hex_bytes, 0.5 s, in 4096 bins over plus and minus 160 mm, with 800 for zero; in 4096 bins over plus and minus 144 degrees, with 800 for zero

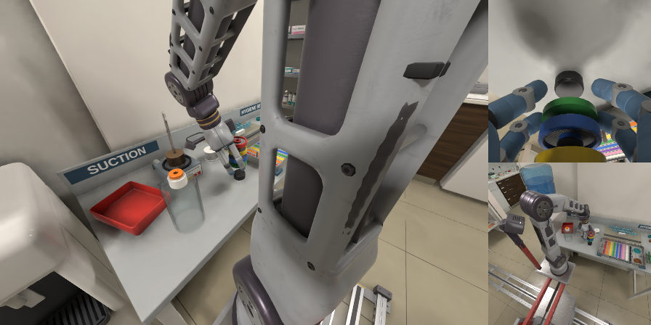R -36 295 425, 33 93 14, -37 -1 93, 42, tips 18 -29 147, 18 29 146, -18 33 147, -18 -33 147. Base. Camera 358, 0 57 82, 100 0 0

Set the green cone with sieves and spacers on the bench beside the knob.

83C7F38F38027FA7FFAA88008008008008008008008007F4800800800800800800
